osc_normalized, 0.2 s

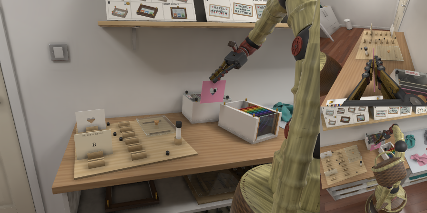R 557 -143 278, 7 79 -62, 100 -8 2, 2. Base. Camera -204 584 487, 83 -46 -32, -48 -87 0

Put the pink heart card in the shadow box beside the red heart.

[-0.109, -0.274, -0.009, 0.000, 0.000, 0.000, 1.00, 0.000, 0.000, 0.000]
